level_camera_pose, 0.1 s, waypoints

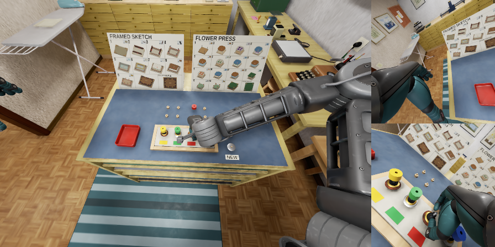R 31 518 276, 0 100 0, -16 0 99, 13, tips 17 27 106, 18 65 107, 6 43 73, -10 40 66. L -412 219 185, 0 100 0, 41 0 -91, 96, tips 15 12 123, 21 -106 124, 4 -106 125, -13 -107 122. Base. Head -24 58. Camera 1431, 0 85 53, 100 0 0
R508630319500600500484500599013t500500500i500500500m500500500r500500500 L397555296500600500541500409096t500500500i500500500m500500500r500500500 B500500500 E500500

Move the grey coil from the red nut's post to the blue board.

R508630319500600500484500599003t501509498i501491497m500500499r500500498 E502500
